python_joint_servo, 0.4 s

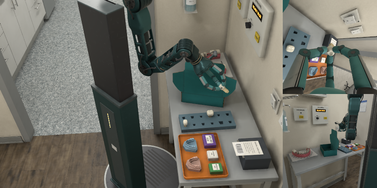R joints 80 1 135 32 -110 54, 206 -382 258, 15 -77 -62, -68 -54 50, 17, tips 0 -17 151, 15 8 152, -15 9 152. Torso joints 818. Base. Camera -745 -1003 1135, 48 61 -63, 74 -67 -7
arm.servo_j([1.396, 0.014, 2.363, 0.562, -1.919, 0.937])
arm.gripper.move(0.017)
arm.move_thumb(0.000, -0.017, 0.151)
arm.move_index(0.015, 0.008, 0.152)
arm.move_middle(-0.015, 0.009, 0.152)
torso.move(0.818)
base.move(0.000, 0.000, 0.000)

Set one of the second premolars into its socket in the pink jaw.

arm.servo_j([1.206, 0.091, 2.465, 0.597, -1.701, 1.657])
arm.gripper.move(0.002)
arm.move_thumb(0.000, -0.003, 0.144)
arm.move_index(-0.003, -0.002, 0.141)
arm.move_middle(0.003, -0.002, 0.141)
